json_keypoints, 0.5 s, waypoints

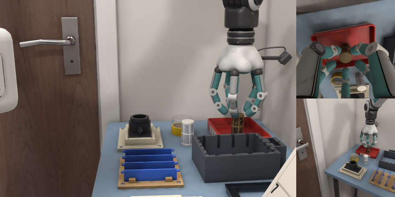R 751 -84 72, 0 0 -100, -91 41 0, 42, tips 0 -29 147, 27 -9 146, 17 23 147, -17 24 147, -27 -9 147. Camera -43 -414 307, 78 58 -24, 59 -81 -1
{"arm": {"points": [751.2, -83.7, 192.2, 779.3, -96.4, 72.3, 723.2, -71.2, 72.2], "thumb": [0.0, -28.8, 146.6], "index": [27.5, -8.8, 146.2], "middle": [16.8, 23.0, 146.6], "ring": [-17.2, 23.5, 147.1], "little": [-27.5, -8.9, 146.8]}}

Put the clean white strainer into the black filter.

{"arm": {"points": [696.6, -41.1, 222.9, 724.9, -54.0, 102.9, 668.4, -28.5, 102.9], "thumb": [0.0, -29.3, 146.3], "index": [27.7, -8.8, 146.2], "middle": [16.9, 23.3, 146.7], "ring": [-17.4, 23.6, 147.1], "little": [-28.2, -9.4, 146.8]}}
